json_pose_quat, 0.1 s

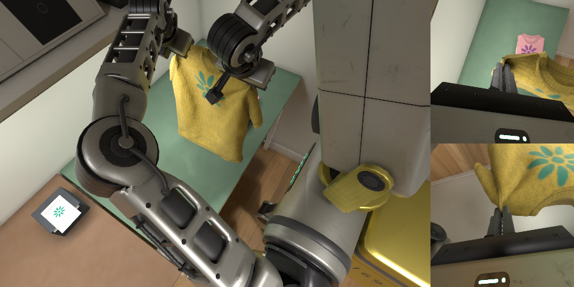R 303 -150 1209, 2 -55 -84, 100 4 0, 4. L 537 -140 1207, 29 -51 -81, -96 -18 -23, 4. Base. Camera 137 228 1595, 31 -41 -86, -81 -58 -2
{"right": {"position": [0.303, -0.150, 1.209], "rotation": [0.205, 0.665, 0.691, -0.197], "gripper": 0.004}, "left": {"position": [0.537, -0.140, 1.207], "rotation": [0.100, 0.709, -0.632, 0.295], "gripper": 0.004}, "base": [0.000, 0.000, 0.000]}

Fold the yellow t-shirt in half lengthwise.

{"right": {"position": [0.304, -0.173, 1.209], "rotation": [0.219, 0.661, 0.686, -0.210], "gripper": 0.000}, "left": {"position": [0.538, -0.164, 1.208], "rotation": [0.113, 0.707, -0.626, 0.310], "gripper": 0.000}}
